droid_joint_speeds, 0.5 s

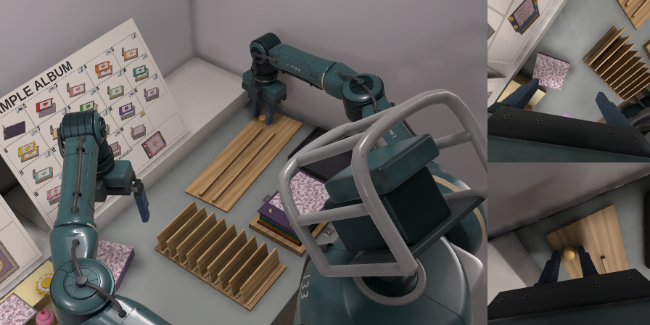R joints 94 39 -110 34 -73 83 -92, 599 -460 20, 1 1 -100, -100 8 -1, 34. L joints 102 13 -89 58 104 -103 -11, 545 77 154, -13 -3 -99, -84 -53 13, 110. Torso joints 271. Base. Camera -120 503 1037, 45 -55 -70, -77 -63 0

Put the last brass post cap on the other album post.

[0.00, 0.00, 0.00, 0.00, 0.00, 0.00, 0.00, 0.87, 0.00, 0.00, 0.00, 0.00, 0.00, 0.00, 0.00, 0.00, 0.000, 0.000, 0.000, 0.000]
